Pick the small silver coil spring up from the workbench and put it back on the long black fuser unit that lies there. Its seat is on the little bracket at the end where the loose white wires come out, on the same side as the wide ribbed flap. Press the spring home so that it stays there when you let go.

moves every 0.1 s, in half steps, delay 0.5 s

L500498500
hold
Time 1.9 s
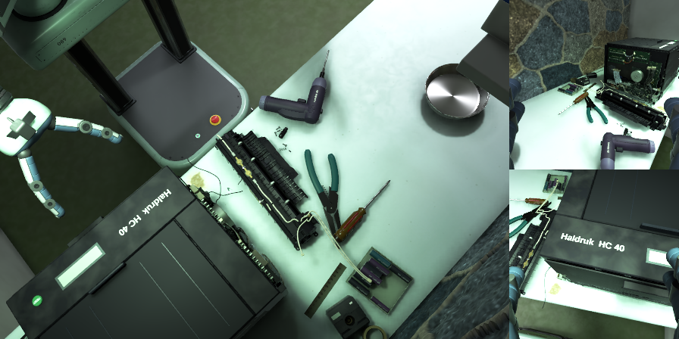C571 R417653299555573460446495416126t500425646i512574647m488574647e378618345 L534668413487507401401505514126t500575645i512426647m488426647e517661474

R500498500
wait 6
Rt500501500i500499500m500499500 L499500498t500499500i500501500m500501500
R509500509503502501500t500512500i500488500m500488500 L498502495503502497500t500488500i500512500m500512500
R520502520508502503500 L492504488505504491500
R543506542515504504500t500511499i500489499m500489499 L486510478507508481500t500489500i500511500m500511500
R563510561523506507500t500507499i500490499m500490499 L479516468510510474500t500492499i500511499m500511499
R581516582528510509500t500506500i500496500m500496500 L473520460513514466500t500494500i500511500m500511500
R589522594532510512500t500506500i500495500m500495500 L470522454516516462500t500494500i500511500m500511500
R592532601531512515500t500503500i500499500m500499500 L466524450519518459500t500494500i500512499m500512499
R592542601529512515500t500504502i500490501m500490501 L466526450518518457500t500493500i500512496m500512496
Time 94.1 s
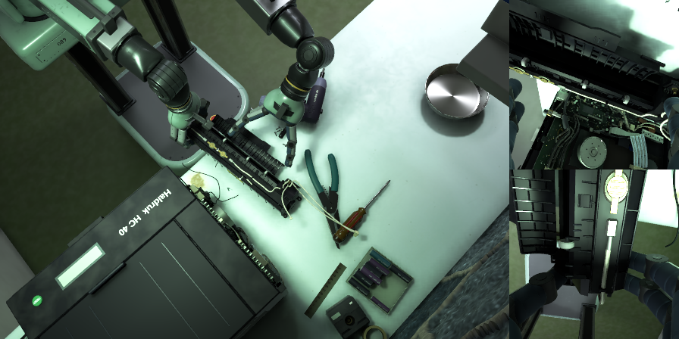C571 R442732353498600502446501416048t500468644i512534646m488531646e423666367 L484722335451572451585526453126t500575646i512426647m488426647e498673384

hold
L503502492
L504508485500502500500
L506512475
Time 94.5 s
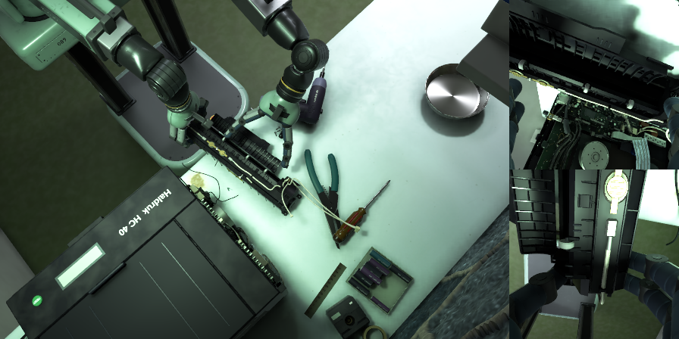C571 R441732353498600502446501416048t500468644i512534646m488531646e423666367 L483723335451572451585526454126t500575646i512426647m488426647e497674384

L505514473
L504514476
L501514484
L500512489
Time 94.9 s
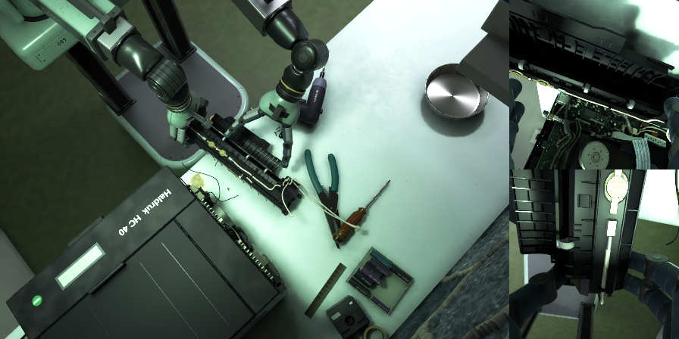C571 R441732353498600502447501416048t500468644i512534646m488531646e423666367 L483723335451572451585526454126t500575646i512426647m488426647e497674383

L499508494
hold
L499502498
L498500501
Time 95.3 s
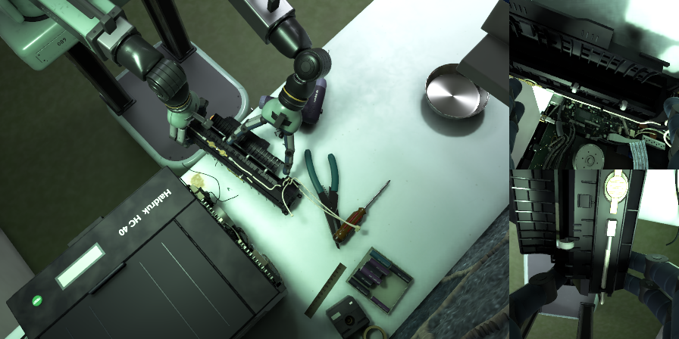C571 R441732353498600502447501415048t500468644i512534646m488531646e423666367 L484725331451572451584526453126t500575646i512426647m488426647e498676380

L497500503t500501499
L495500504
L494500505
L494500505
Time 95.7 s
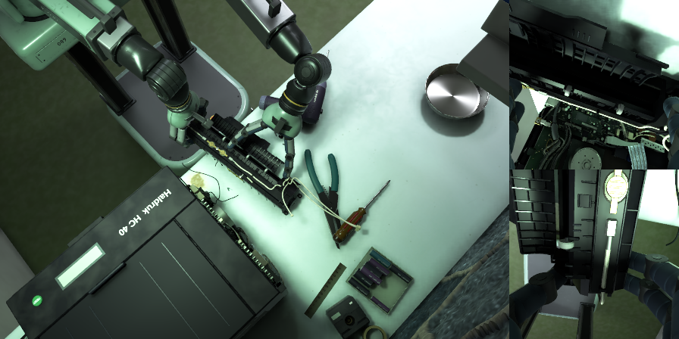C571 R441732353498600502447501415048t500468644i512534646m488531646e423666367 L484727330451572451584526453126t500575646i512426647m488426647e499677379

L494500505
hold
hold
hold
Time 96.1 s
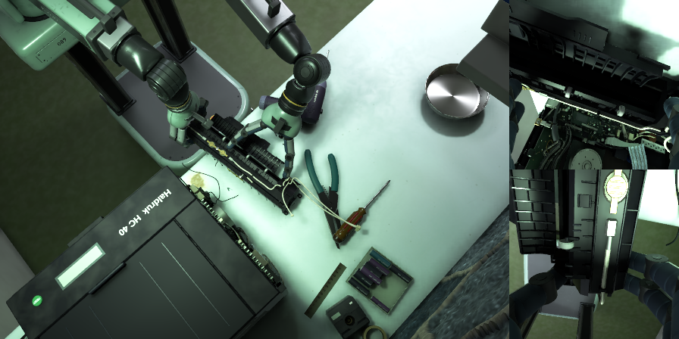C571 R441732353498600502447501415048t500468644i512534646m488531646e423666367 L483727330451572451584526453126t500575645i512426647m488426647e498678379

hold
L499500503
L497500503
L495502504
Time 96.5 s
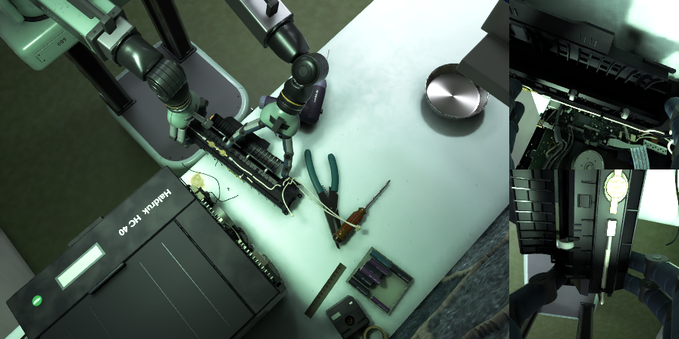C571 R441732353498600502447501415048t500468644i512534646m488531646e423666367 L483727331451572451584526453126t500576645i512426647m488426647e497678380

Lt500499501
L495502504
hold
L496502502
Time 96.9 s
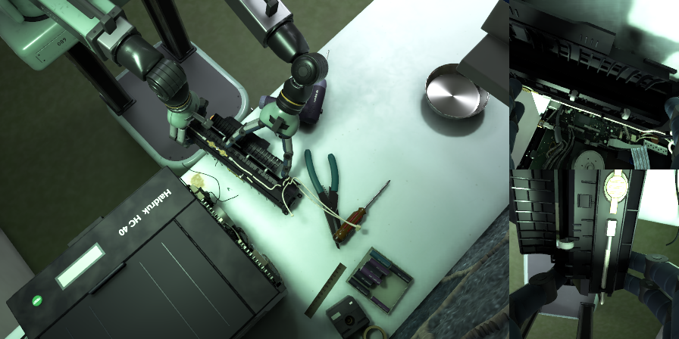C571 R441732353498600502447501415048t500468644i512534646m488531646e423666367 L482728331451572451584526453126t500576645i512426647m488426647e497678380

hold
Lt500499500
hold
hold
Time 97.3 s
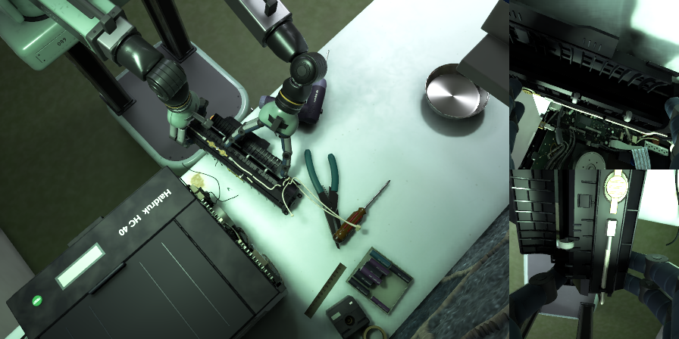C571 R441732353498600502447501415048t500468644i512534646m488531646e423666367 L482728331451572451584526453126t500576645i512426647m488426647e497678380

L501494502
L500490504
L502482505t500501500
L505478506
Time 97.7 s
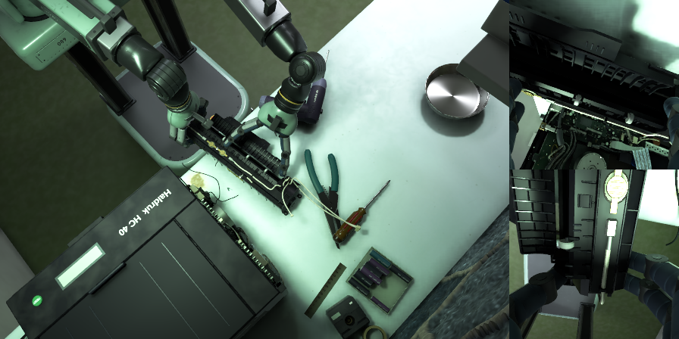C571 R441732353498600502447501415048t500468644i512534646m488531646e423666367 L482728332451572451585525453126t500575646i512426647m488426647e496678381

L506476504
L506476504
hold
hold
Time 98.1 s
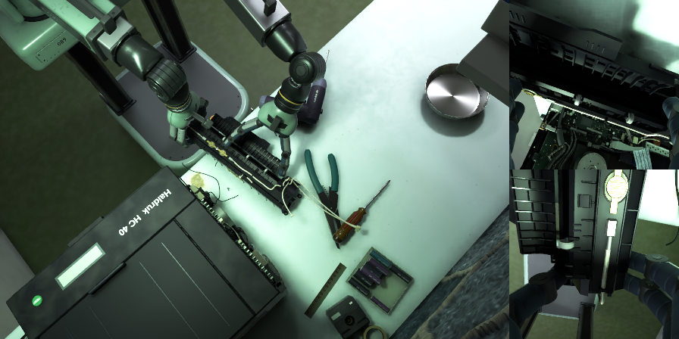C571 R441732353498600502447501415048t500468644i512534646m488531646e423666367 L481728332451572451584526453126t500574646i512426647m488426647e496678381

hold
L500496500
hold
hold
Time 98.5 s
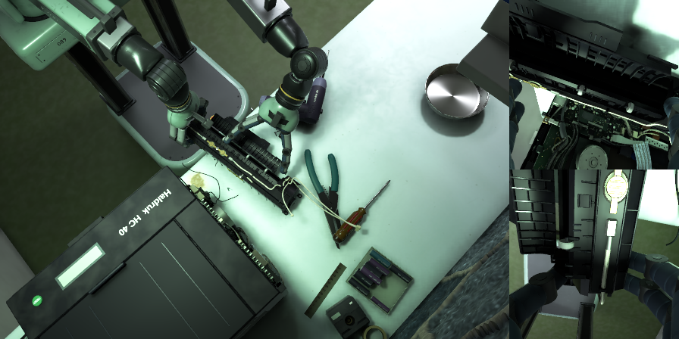C571 R441732353498600502447501415048t500468644i512534646m488531646e423666367 L482725332451572451584526453126t500575646i512426647m488426647e497675382

L499498498500496500500
L498498495502490499500
L495496489504480498500
L493494484505470498500
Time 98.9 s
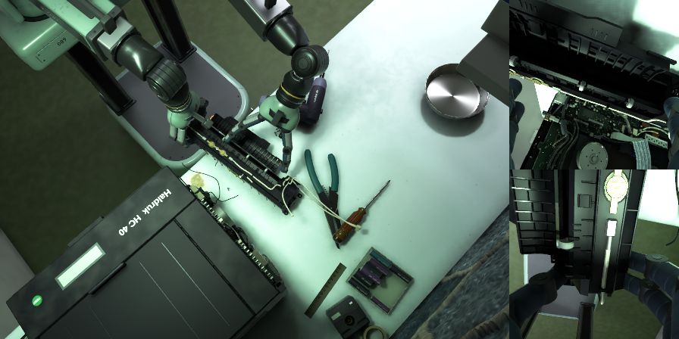C571 R441732353498600502447501415048t500468644i512534646m488531646e423666367 L483723333451572451584526453126t500575646i512426647m488426647e497674382

L492494477506460495500
L490496474506454493500
L490500469506454489500
L491506471508454483500
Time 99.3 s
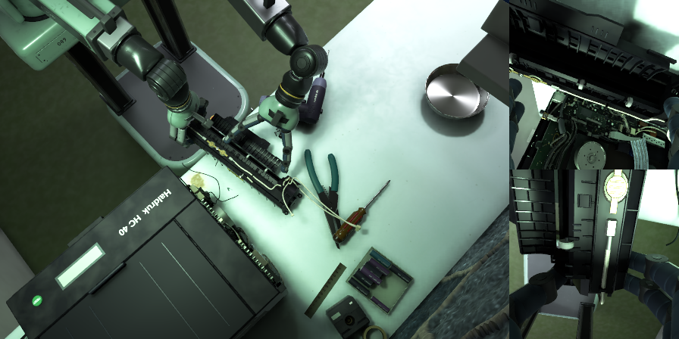C571 R441732353498600502447501415048t500468644i512534646m488531646e423666367 L482723332452572450586526456126t500575646i512426647m488426647e497674382

L491510471509458481500
L492512473508462479500
L495510478505470482500
L497506484502478486500
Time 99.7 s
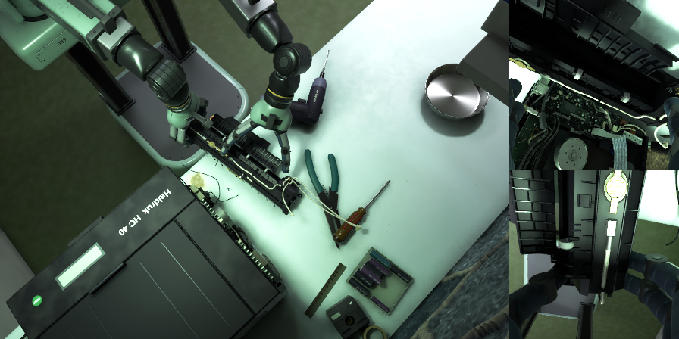C571 R441732353498600502447501415048t500468644i512534646m488531646e423666367 L481723328466575444594525476126t500575646i512426647m488426647e489672382

hold
L500500496500494496500
hold
hold
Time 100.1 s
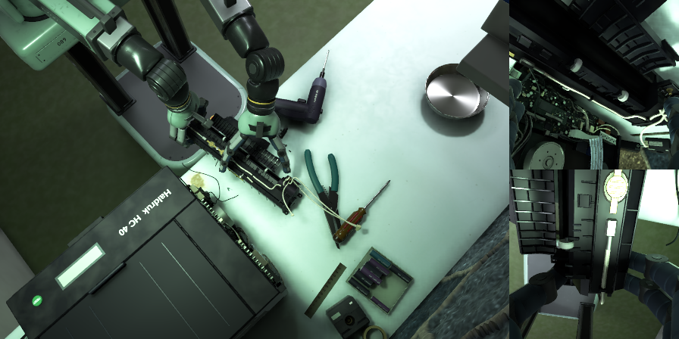C571 R441732353498600502447501415048t500468644i512534646m488531646e423666367 L481725323487580442599515499126t500575646i512426647m488426647e478671381

hold
L499502498
L500508496
L499512492
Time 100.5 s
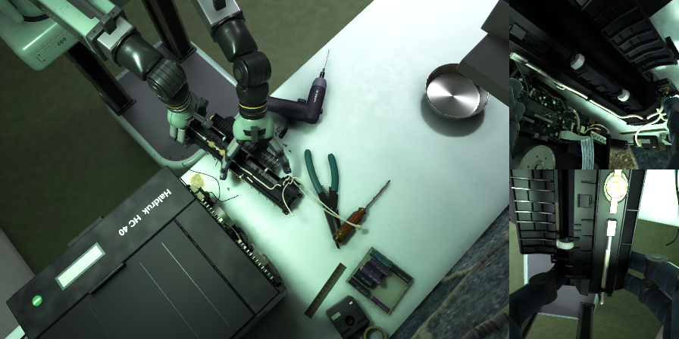C571 R441732353498600502447501415048t500468644i512534646m488531646e423666367 L481726322495581442599511507126t500575646i512426647m488426647e472671379

L498514490
L499512492
L499512494
hold
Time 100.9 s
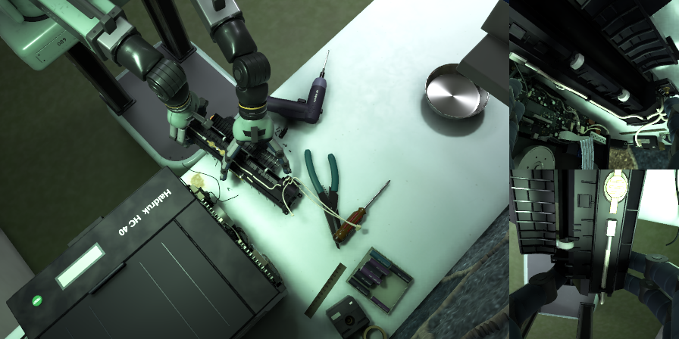C571 R441732353498600502447501415048t500468644i512534646m488531646e423666367 L481726322495581442599510507126t500575646i512426647m488426647e472671379

L499508498
hold
hold
hold
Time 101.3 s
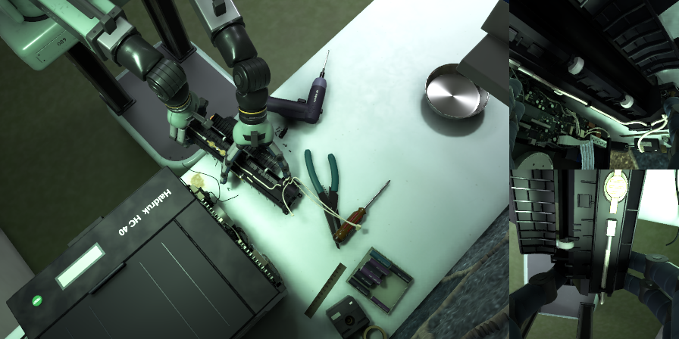C571 R441732353498600502447501415048t500468644i512534646m488531646e423666367 L480728320495581442599510507126t500575646i512426647m488426647e472673377

hold
hold
L499498503
L497498503
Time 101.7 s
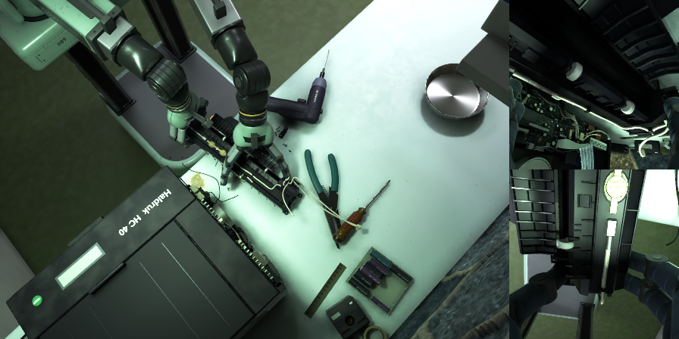C571 R441732353498600502447501415048t500468644i512534646m488531646e423666367 L480730320495581442599510507126t500575646i512426647m488426647e472675377

L495498504
L495500504
L495500504
hold
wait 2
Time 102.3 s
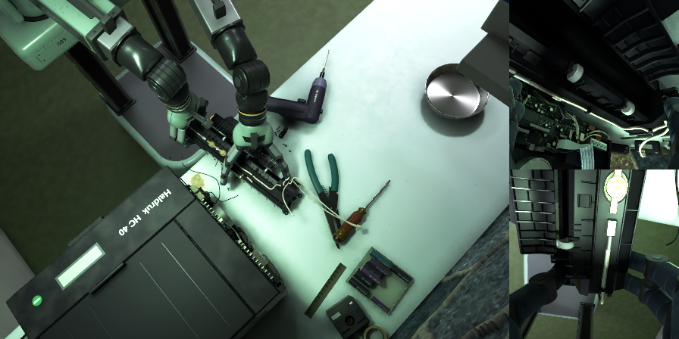C571 R441732353498600502447501415048t500468644i512534646m488531646e423666367 L480730320496581442599510507126t500575646i512426647m488426647e472675377

hold
L500494500
L502490499
L504490498
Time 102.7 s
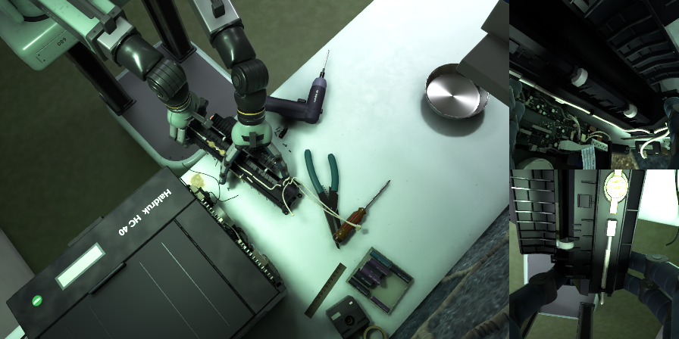C571 R441732353498600502447501415048t500468644i512534646m488531646e423666367 L480730321496581442599510507126t500575646i512426647m488426647e471675378

L507492497
hold
hold
L502498499
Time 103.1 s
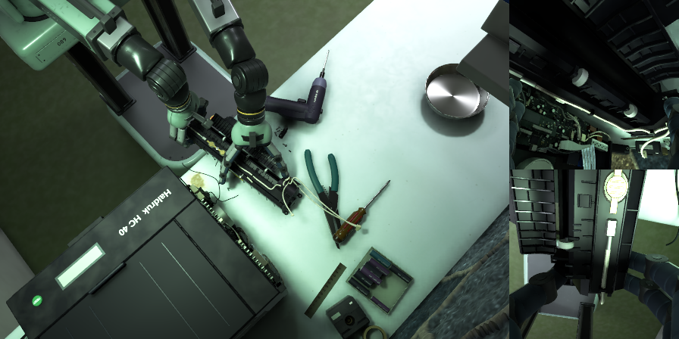C571 R441732353498600502447501415048t500468644i512534646m488531646e423666367 L479730321495581442599510507126t500575646i512426647m488426647e471674378

hold
hold
L500502500
L500504500
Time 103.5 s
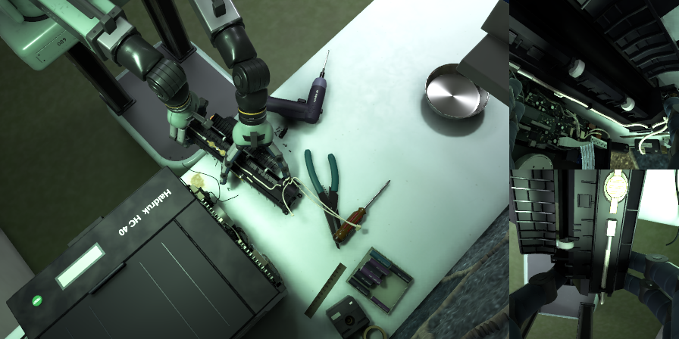C571 R441732353498600502447501415048t500468644i512534646m488531646e423666367 L480729320495581442599510507126t500575646i512426647m488426647e472674377

L500506500
L500506500
L500506500
hold
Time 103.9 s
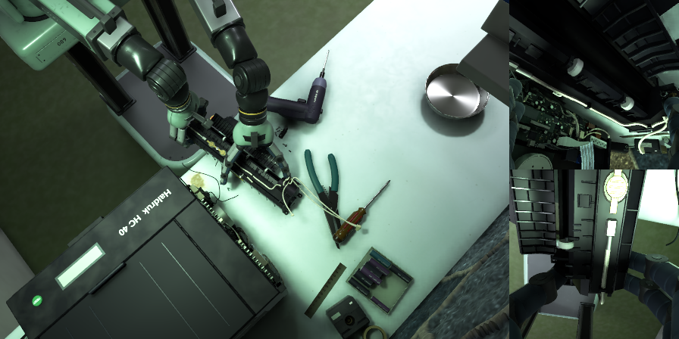C571 R441732353498600502447501415048t500468644i512534646m488531646e423666367 L480729320495581442599510507126t500575646i512426647m488426647e472674377

hold
hold
L498500501
L496500502
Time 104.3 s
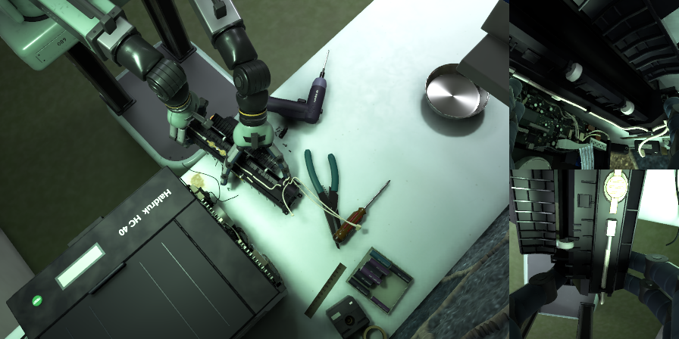C571 R441732353498600502447501415048t500468644i512534646m488531646e423666367 L480730320495581442599510507126t500575646i512426647m488426647e472675377

L495500502
L495500504t500499500
L495500504
L495502504t500499500
Lt500499500
